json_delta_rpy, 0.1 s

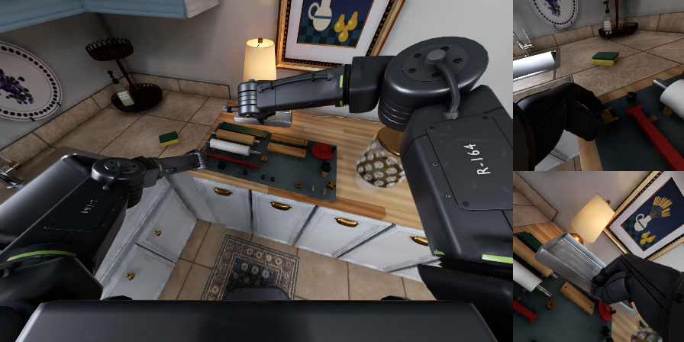R 635 -19 299, 21 -9 -97, 93 -28 22, 0, tips 12 35 103, 20 43 106, 6 45 106, -9 36 47, -18 35 43. L 686 289 24, 48 -14 -87, -29 -96 0, 22, tips 13 -22 104, 19 -57 105, 5 -57 105, -8 -34 51, -17 -33 46. Base. Head 0 52. Camera 131 1 664, 61 0 -79, 0 -100 0

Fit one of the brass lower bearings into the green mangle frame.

{"right": {"position": {"x": 1.4, "y": 8.6, "z": 13.2}, "rotation": {"roll": 0.0, "pitch": 0.1, "yaw": 0.4}}, "left": {"position": {"x": -0.2, "y": 0.0, "z": 2.5}, "grip": 0.09, "little": {"little_x": 0.1, "little_y": 0.0, "little_z": -1.1}}}
